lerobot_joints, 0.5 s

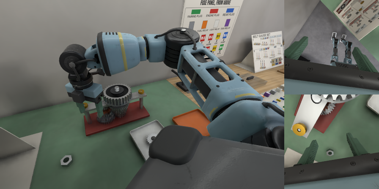R joints 132 45 -106 96 -78 85 -60, 532 -256 145, 1 0 -100, -95 -31 -1, 71. L joints 5 144 44 95 141 -94 37, 425 261 398, 0 0 -100, 0 -100 0, 110. Torso joints 428. Base. Head -54 36. Camera 155 -70 493, 48 -65 -58, -81 -59 0
{"right_j1.pos": 132.2, "right_j2.pos": 44.7, "right_j3.pos": -106.4, "right_j4.pos": 95.6, "right_j5.pos": -78.4, "right_j6.pos": 84.9, "right_j7.pos": -59.7, "right_grip.pos": 65, "left_j1.pos": 4.9, "left_j2.pos": 144.1, "left_j3.pos": 43.6, "left_j4.pos": 94.8, "left_j5.pos": 140.8, "left_j6.pos": -94.4, "left_j7.pos": 37.3, "left_grip.pos": 100, "t1.pos": 427.7, "forward.pos": 0.0, "left.pos": 0.0, "turn_left.pos": 0.0, "pan.pos": -53.7, "tilt.pos": 35.7}

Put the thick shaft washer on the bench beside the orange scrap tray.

{"right_j1.pos": 139.6, "right_j2.pos": 53.4, "right_j3.pos": -108.3, "right_j4.pos": 88.9, "right_j5.pos": -75.9, "right_j6.pos": 92.6, "right_j7.pos": -40.6, "right_grip.pos": 65, "left_j1.pos": 5.1, "left_j2.pos": 144.1, "left_j3.pos": 43.6, "left_j4.pos": 94.6, "left_j5.pos": 140.9, "left_j6.pos": -94.6, "left_j7.pos": 37.3, "left_grip.pos": 100, "t1.pos": 426.6, "forward.pos": -0.1, "left.pos": -0.1, "turn_left.pos": 0.0, "pan.pos": -53.6, "tilt.pos": 35.7}
